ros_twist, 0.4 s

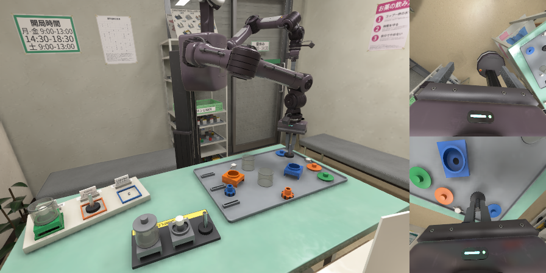R 500 -170 82, 0 0 -100, -97 24 0, 11. L 484 287 375, 0 0 -100, 0 -100 0, 110. Base. Camera 465 -1060 452, -37 86 -35, 93 38 -5

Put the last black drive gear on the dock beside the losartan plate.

right_twist: {linear: {x: -0.167, y: -0.145, z: 0.061}, angular: {x: 0.00, y: -0.01, z: -0.03}}
right_gripper: {position: 0.007}
left_twist: {linear: {x: -0.002, y: -0.002, z: 0.001}, angular: {x: 0.00, y: 0.00, z: 0.00}}
left_gripper: {position: 0.110}
cmd_vel: {linear: {x: 0.000, y: 0.000}, angular: {z: 0.000}}
